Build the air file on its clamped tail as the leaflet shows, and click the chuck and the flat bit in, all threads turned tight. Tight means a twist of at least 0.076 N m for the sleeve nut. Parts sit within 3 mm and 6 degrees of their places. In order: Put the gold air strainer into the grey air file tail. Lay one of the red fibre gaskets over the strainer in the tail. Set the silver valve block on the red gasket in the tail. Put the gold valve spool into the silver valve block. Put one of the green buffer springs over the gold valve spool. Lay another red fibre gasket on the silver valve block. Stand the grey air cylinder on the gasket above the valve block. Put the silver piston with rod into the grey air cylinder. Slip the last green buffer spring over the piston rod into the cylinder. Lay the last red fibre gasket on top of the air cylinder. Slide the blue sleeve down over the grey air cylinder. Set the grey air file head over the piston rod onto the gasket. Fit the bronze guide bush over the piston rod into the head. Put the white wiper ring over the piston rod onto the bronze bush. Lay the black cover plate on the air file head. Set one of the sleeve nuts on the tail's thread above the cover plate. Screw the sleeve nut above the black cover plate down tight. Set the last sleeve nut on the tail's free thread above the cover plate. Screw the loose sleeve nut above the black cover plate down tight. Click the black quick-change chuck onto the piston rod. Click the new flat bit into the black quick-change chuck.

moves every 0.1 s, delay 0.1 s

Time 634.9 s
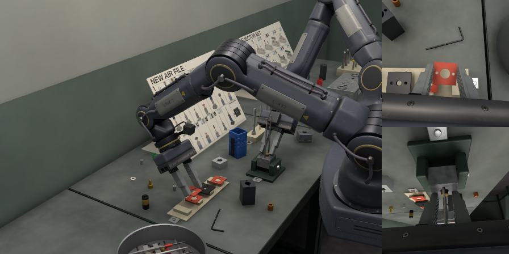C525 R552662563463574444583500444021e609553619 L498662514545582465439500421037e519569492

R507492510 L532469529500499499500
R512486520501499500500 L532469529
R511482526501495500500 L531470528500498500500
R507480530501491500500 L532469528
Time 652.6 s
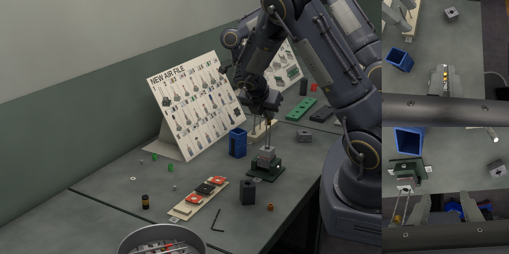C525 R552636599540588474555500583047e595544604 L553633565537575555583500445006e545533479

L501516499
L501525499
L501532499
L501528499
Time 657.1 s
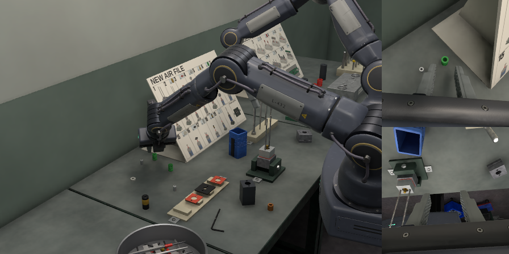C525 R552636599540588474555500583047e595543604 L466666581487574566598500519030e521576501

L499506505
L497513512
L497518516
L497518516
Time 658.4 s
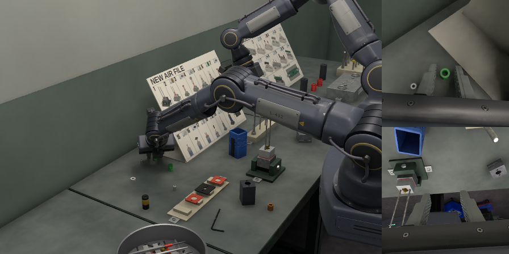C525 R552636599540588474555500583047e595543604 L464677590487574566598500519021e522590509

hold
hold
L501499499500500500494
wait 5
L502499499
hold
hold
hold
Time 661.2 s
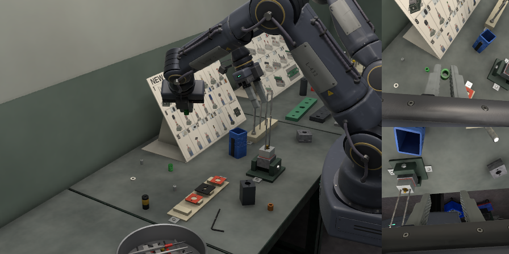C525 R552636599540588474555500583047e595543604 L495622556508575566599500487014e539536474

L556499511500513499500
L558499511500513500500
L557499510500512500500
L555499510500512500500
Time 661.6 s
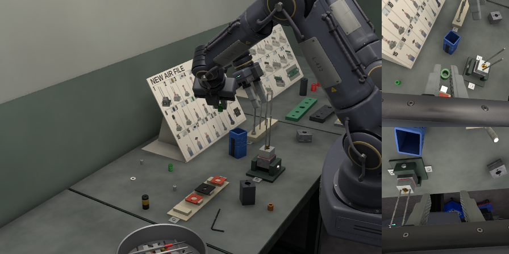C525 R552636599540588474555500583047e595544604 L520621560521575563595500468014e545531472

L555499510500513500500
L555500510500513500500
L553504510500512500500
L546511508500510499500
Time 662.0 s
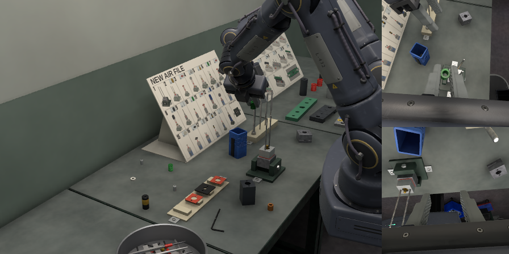C525 R552636599540588474555500583047e595544604 L544622564532575558587500451014e550529474

L528524504500506499500
L510537501
L501543499
L499544498
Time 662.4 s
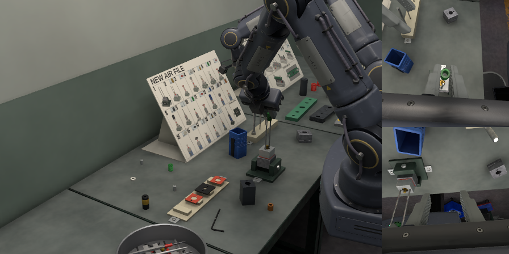C525 R552636599540588474555500583047e595544604 L554634566537575555583499444014e546532480

L500538498
L501531498
L501518499
hold
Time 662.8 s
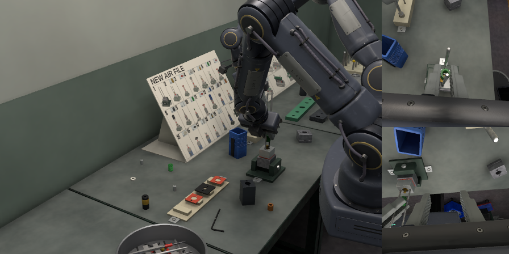C525 R552636599540588474555500583047e595543604 L554650565537574555583499445014e535543485

hold
hold
L500503499
L499507499
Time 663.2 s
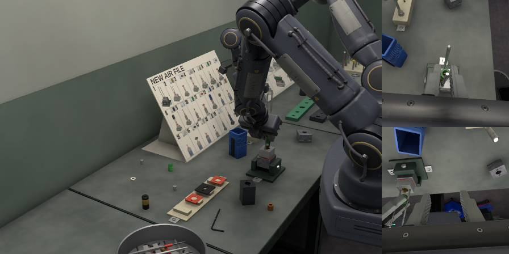C525 R552636599540588474555500583047e595543604 L554650565537575555583499445014e534544486

L499508499
L500508499
L501508499
L501509499
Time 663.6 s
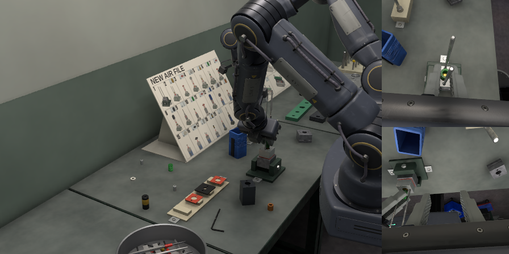C525 R552636599540588474555500583047e595544604 L554654565537574555583499445014e532547487

L501506499
hold
hold
R491505488 L501500499500500500510
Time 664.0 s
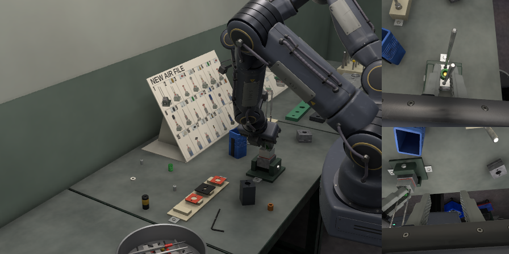C525 R552636599540588474555500583047e595543604 L554656565537574555583500445014e530549487

R480510476499500499500
R471514467499499498500
R468516463499499498500
R467517462499499498500
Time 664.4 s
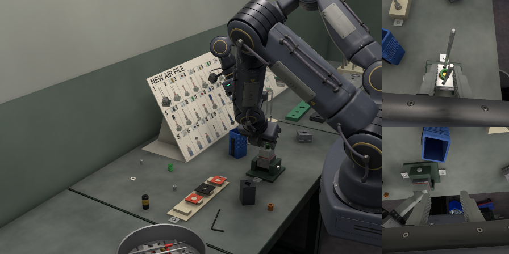C525 R542641589542587473555500584047e587548602 L554656565537574555583499445024e530549487

R467516463499499498500 L499498497
R466517462499499498500e465531483 L494492489
R467517461498499498500 L488486480500501501500
R467517461 L487486474498504502500
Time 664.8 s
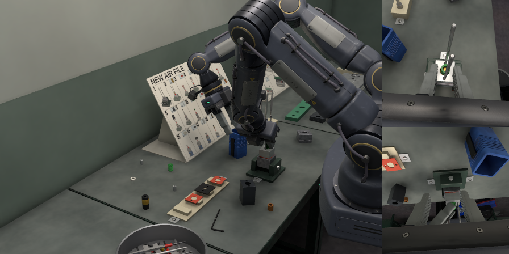C525 R526649573545585472553500585047e570560596 L552654563537575555583500445024e530548485

R466516461499499499500 L489490473495508504529
R467517463499499498500 L491495476493512505500
R470518465499499498500 L492498479492514506500
R483520472499499499500 L493499479491515507500
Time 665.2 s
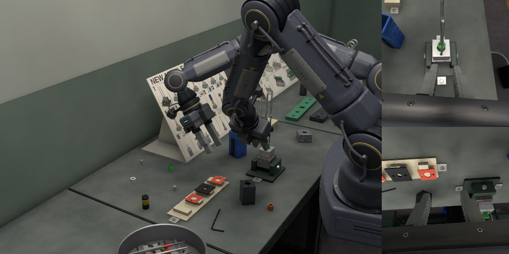C525 R511657557549582471552500585047e556575584 L546651552539581544575500434024e536540482

R498520482499500500500 L494500479492514508500
R504513491 L493499480493515509500
R502504497 L493499480493515508500
L492499480493514508500
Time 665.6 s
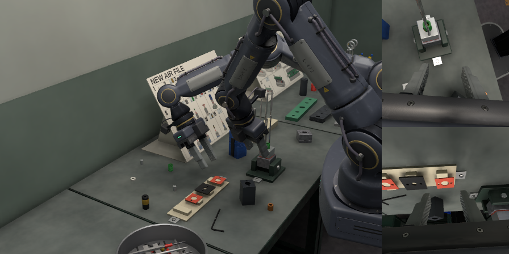C525 R509664550549582470552500586047e551584577 L542651543536589527558500419053e543536485

L492500480494514509500
L492499481495514510500
L492499481495514510500
L491499481495514510500
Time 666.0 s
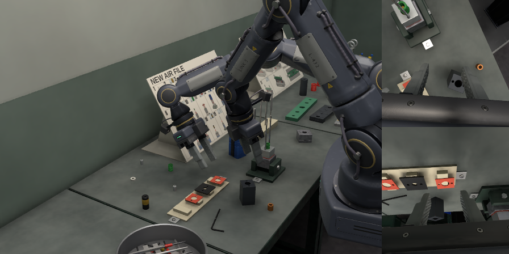C525 R508664550549582470552500586047e551584577 L538650534527595512540500408053e547533486

L492499480496514510500
L491498481497514510500
L492500482497513509500
L495509487498510507500
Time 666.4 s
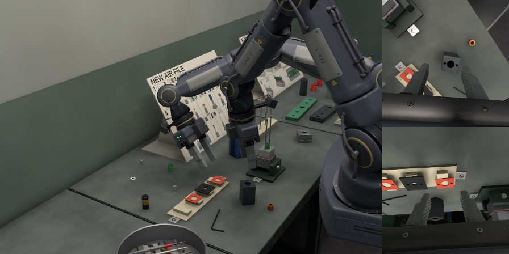C525 R508664550549582470552500586047e551584577 L533650526514599503519500402053e552530485

L499517493499505504500
L500513497500502502500
L501504499
hold
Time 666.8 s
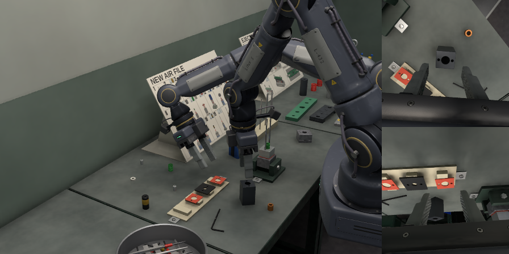C525 R508664550549582470552500586047e551584577 L532655524509600501512500401053e552531487

hold
hold
L501500500
R504504498
R509511495
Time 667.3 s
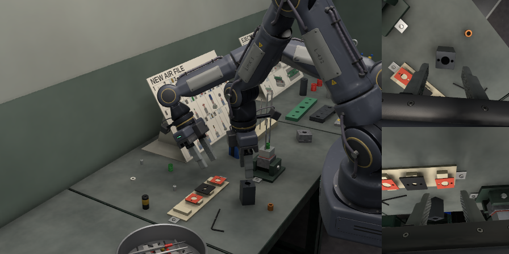C525 R508664550549582470552500586047e551584577 L532655524509600501512500401053e552531487

R513518493
R515521493
R513519494
R509513495
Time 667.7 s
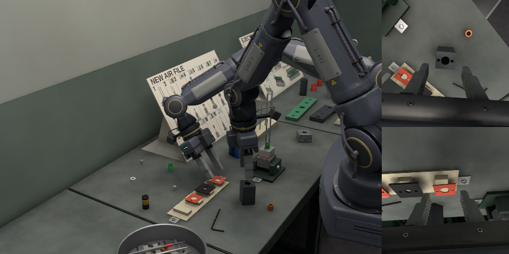C525 R514672547549582470552500586047e551585578 L532655524509600501512500401053e552531487

R506508496
hold
hold
R501499500500499500487
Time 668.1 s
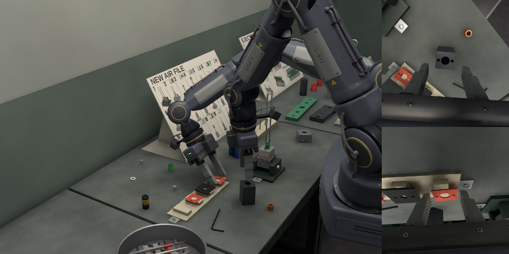C525 R515675546549582470552500586047e551585579 L532655524509600501512500401053e552531487

hold
R501499499500500500500
hold
hold
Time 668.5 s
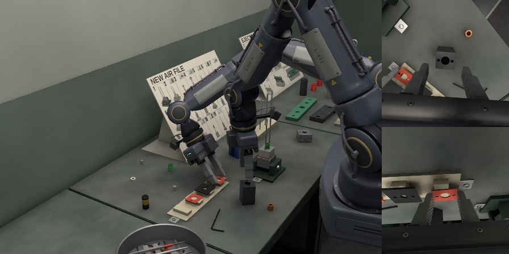C525 R515675546550582470551500586037e551585578 L532655524509600501512500401053e552531487

hold
R502486501500500500496
R504471504
R510461512
R517459520500501500500e518467522
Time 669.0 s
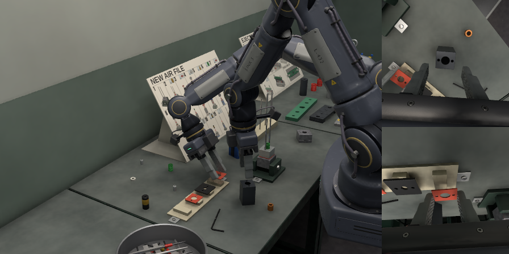C525 R516669547549582470551500586037e553581579 L532655524509600501512500401053e552531487

R520459524
R521459525500501500500
R521459525500501499500
R520460525500501499500
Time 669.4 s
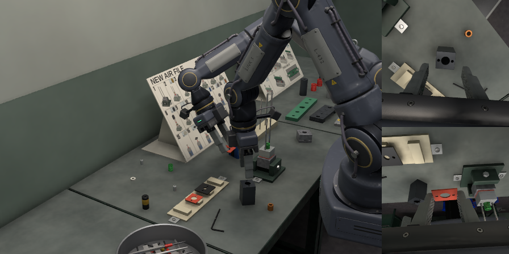C525 R524651556548582470552501585037e563565588 L532655524509600501512500401053e552531487

R521460524500501499500
R523460523
R528462517500501500500
R534466511
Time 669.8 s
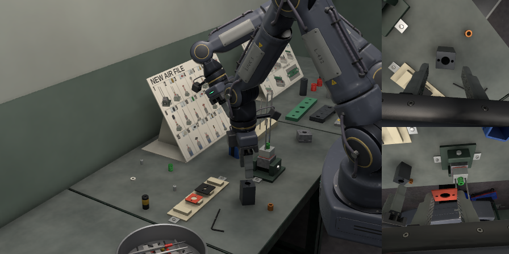C525 R534634567548582469554500584037e575552594 L532655524509600501512500401053e552531487

R540479497500501499500
R542492485500501499500
R531507485
R515517492500501500500
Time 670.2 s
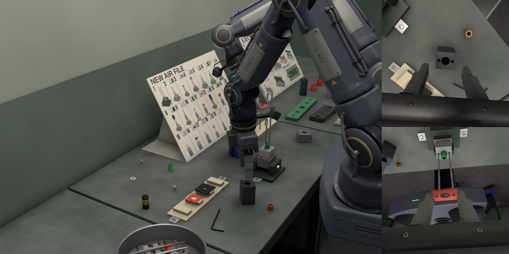C525 R550625566548582468555500583037e590539595 L532655524509600501512500401053e551531487

R506514496
hold
R501500499
hold
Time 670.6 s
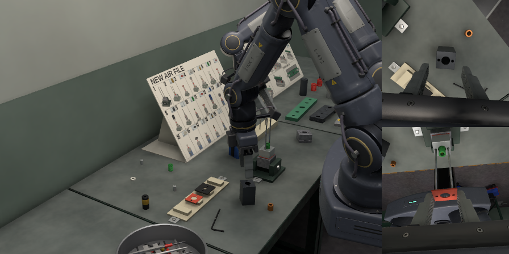C525 R554630564548582468556500583037e591539595 L532655524509600501512500401053e551531487

hold
hold
R500501499 L501509500
R500504499500499500500e496505504 L502519500
R500506499 L502526500
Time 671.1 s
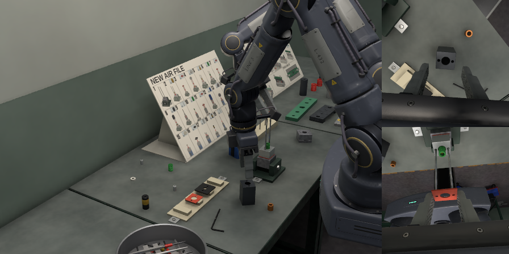C525 R554630564548582468556500583037e591540595 L532657524509600501512500401053e551532488

R500509499 L503527500
R501517499 L503520500
R501526499 L502513499500499500478
R501533499 L501506499
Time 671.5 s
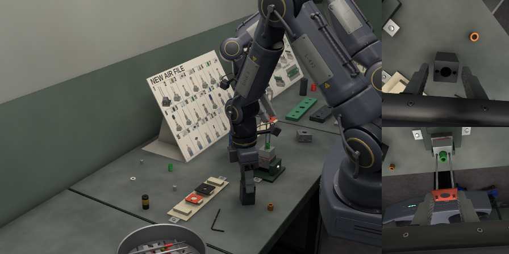C525 R554635563548582468555500583037e588542597 L533668524509600501512500401053e546538495

R501538500
R501534499
R501528499
R501520500
